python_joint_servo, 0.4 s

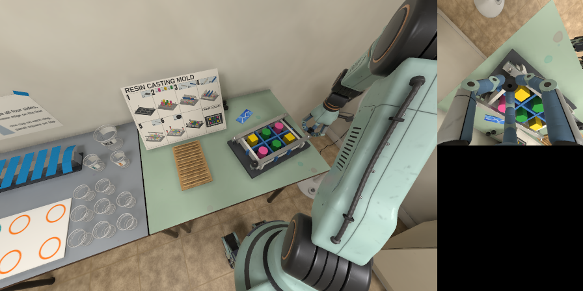R joints 46 30 103 10 39 -163, 343 -361 921, 4 -2 -100, -34 94 -3, 23, tips 0 -19 145, 16 10 145, -18 10 145. Torso joints 278. Base. Camera 38 186 1515, 51 -18 -84, -33 -94 0
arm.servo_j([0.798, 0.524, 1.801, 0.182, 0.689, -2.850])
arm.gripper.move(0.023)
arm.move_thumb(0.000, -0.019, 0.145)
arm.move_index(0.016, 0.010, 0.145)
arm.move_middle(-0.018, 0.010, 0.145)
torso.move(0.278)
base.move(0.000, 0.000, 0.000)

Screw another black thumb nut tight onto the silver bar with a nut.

arm.servo_j([0.804, 0.547, 1.793, 0.180, 0.668, -2.891])
arm.gripper.move(0.008)
arm.move_thumb(0.000, -0.004, 0.138)
arm.move_index(0.000, 0.000, 0.135)
arm.move_middle(0.000, 0.000, 0.135)
